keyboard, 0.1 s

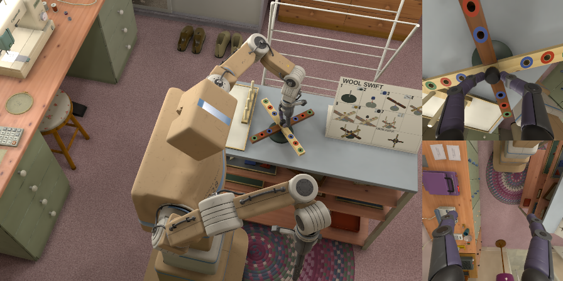R 245 1238 416, 3 100 -1, 23 0 97, 126, tips 0 -74 146, 0 74 147. L 329 1699 1178, -1 100 0, 24 0 -97, 24, tips 0 20 145, 0 -20 146. Base. Camera 1793, 0 84 54, 100 0 0

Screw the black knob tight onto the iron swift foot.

L> e6 z2 thumb 0 1 0 index 0 -3 0
